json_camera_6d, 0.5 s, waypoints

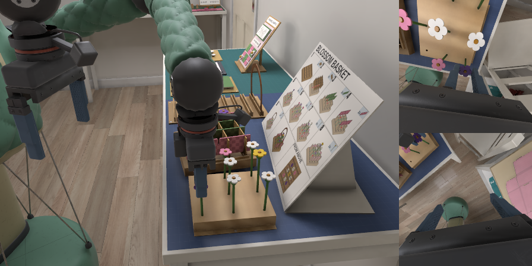R -217 -3 534, 3 87 49, -26 48 -84, 110. L 2 101 663, 3 87 49, 9 48 -87, 29. Camera 516, -3 -87 -48
{"right": {"position": [-0.217, -0.003, 0.534], "rotation": [0.965, 0.104, -0.241, -0.261, 0.476, -0.840], "gripper": 0.110}, "left": {"position": [0.002, 0.101, 0.663], "rotation": [0.995, -0.073, 0.067, 0.094, 0.484, -0.870], "gripper": 0.029}}

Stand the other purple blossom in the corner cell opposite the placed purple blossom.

{"right": {"position": [-0.217, -0.003, 0.534], "rotation": [0.965, 0.104, -0.241, -0.261, 0.476, -0.840], "gripper": 0.110}, "left": {"position": [0.002, 0.102, 0.663], "rotation": [0.995, -0.069, 0.069, 0.094, 0.478, -0.874], "gripper": 0.024}}
